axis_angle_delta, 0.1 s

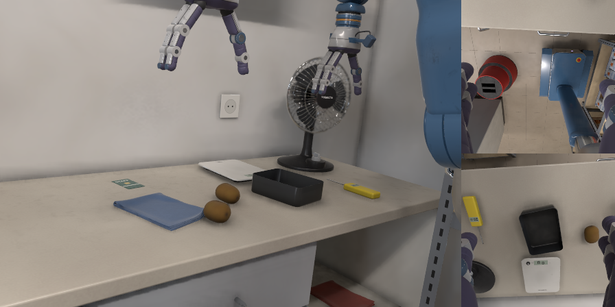R 603 -165 318, 0 0 -100, 0 100 0, 126, tips 0 -75 146, 12 74 147, -12 74 147. L 497 309 359, 0 0 -100, 0 -100 0, 126, tips 0 75 145, 12 -74 147, -12 -74 147. Camera -112 730 372, 76 -61 -21, -61 -79 8

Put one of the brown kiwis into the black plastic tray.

right position: 0.0 0.0 -0.1; thumb: 0.0 0.1 0.0; index: 0.0 -0.1 0.0; middle: 0.0 -0.1 0.0
left position: 0.0 -0.1 -0.1; thumb: 0.0 -0.1 0.0; index: 0.0 0.1 0.0; middle: 0.0 0.1 0.0
